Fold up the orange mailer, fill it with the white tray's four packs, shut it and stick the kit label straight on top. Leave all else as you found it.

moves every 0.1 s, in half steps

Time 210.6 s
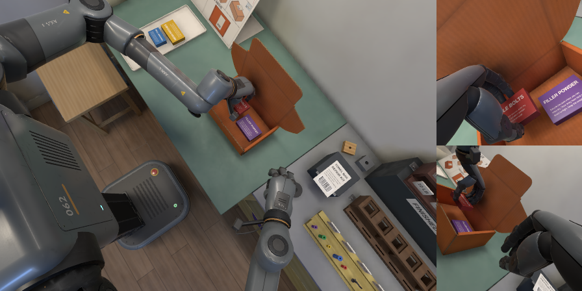C576 R549661266515591539532458585007t516535624i524558625m506558625r486559621e500598152 L528681335499600500418500443045t517485624i526424624m506424624r485425621e427618361

L490576512
L491564510
L493546509
L494534506
L497520503
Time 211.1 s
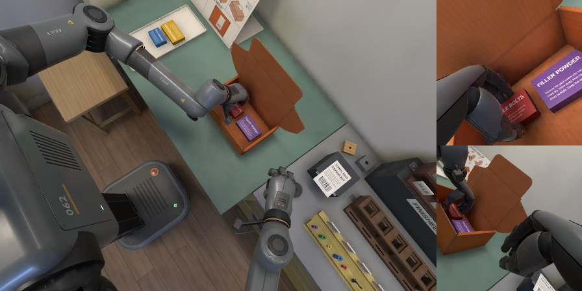C576 R549661266515591539532458585007t516535624i524558625m506558625r486559621e500598152 L526695337500600500418500443045t517485624i526424624m506424624r485425621e424624359

L498512501
Lt502489499m500502500r500503499
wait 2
L500502500t501494500i500503500m500501500r500501500
Lt499500500i500501500m500500499r500500501
Lt499501500i500499500m500499500r500499500
Lt500501500i500498500m500498500r500498500
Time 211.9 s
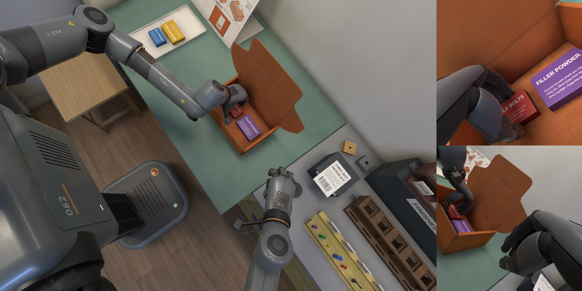C576 R549661266515591539532458585007t516535624i524558625m506558625r486559621e500598152 L526696337500600500418500443048t517487624i526423624m506423624r485424621e424625359

Lt500502500i500498500m500497500r500497500
Lt500503500i500497500m500497500r500497500
Lt500505500i501494500m500493500r499492500
Li501494500
Lt500502500
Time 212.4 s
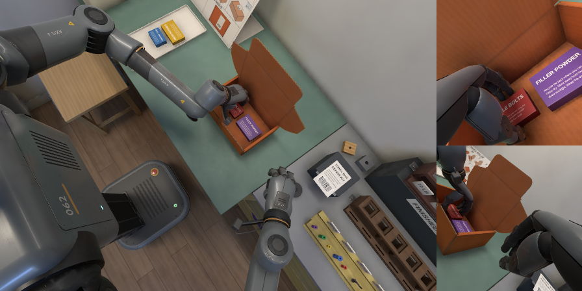C576 R549661266515591539532458585007t516535624i524558625m506558625r486559621e500598152 L526696337500600500418500443059t517492624i527417624m506416624r484416621e424625359

hold
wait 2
L501488502t500505500i501495500m500494500r500495500
L501470502t500510500i501489500m500486500r499489500
L499442503t500514500i501488501m500481500r499487500e498470518
L497412503i501490500m500483499r499490500e496458525
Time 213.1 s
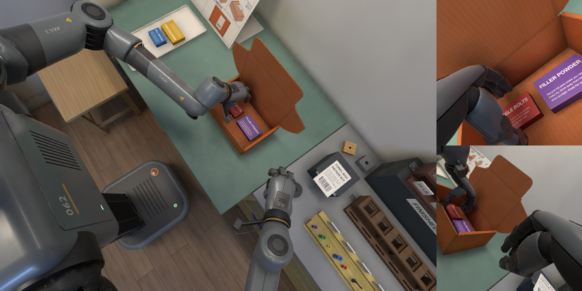C576 R549661266515591539532458585007t516535624i524558625m506558625r486559621e500598152 L526689338500600500418500443081t517501624i528406625m506403625r483405621e424622361

L486404516500492500500m500489499e486458526
L469418537500482500500e472464527
L448444561501472502500i500499500m500501500e455472529
L428472583501462502500m500506501e440480528
L420488595500458500500m500507501e430486523
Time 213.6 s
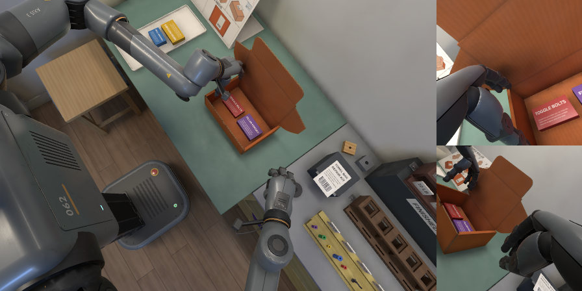C576 R549661266515591539532458585007t516535624i524558625m506558625r486559621e500598152 L516671350500600500432500427093t517507624i528400625m506395624r483400621e414613368

L416492598498456501500e428482520
L415494599501454502500e433480516
L414500597501452502500e438480512
L411508594500450500500e439482507
L409516588500448500500e444486503
